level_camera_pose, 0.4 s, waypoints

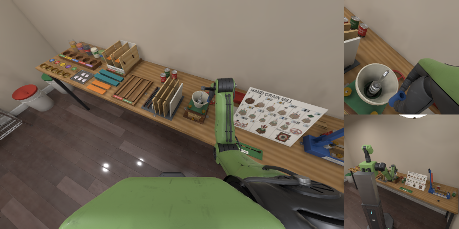R 235 548 466, -1 100 -1, 28 1 96, 5, tips 15 33 124, 16 61 125, 7 45 63, -10 43 56. Base. Head 0 58. Camera 803, 0 85 53, 100 0 0
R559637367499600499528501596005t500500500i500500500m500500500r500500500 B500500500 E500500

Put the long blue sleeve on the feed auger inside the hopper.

R551625379500600500515500599000t502510498i501490497r500501500
